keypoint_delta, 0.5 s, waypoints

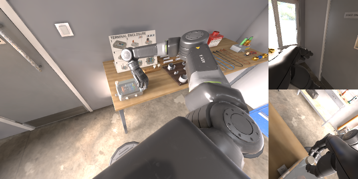R 54 461 406, 0 100 0, 68 0 -73, 21, tips 15 28 125, 24 64 126, 6 64 126, -10 40 66, -22 39 60. L -535 105 -61, -32 66 68, 94 33 12, 96, tips 15 12 123, 21 -106 124, 4 -106 125, -13 -107 122, -28 -104 102. Base. Head -32 50. Camera 553, 0 78 63, 100 -1 0

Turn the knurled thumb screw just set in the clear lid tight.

R500502500514500489486500511t501511497i499494499m500494499r500500499l501500499 L501499500499501500499501500 B500500500
